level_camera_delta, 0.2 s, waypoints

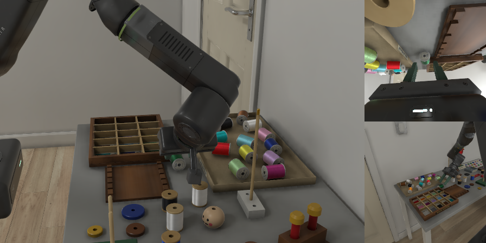R -1 424 858, -16 67 73, -98 0 -21, 42. Base. Camera 471, 0 38 93, 100 -1 0

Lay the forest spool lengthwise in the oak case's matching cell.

R501487496484500497500 B500500500
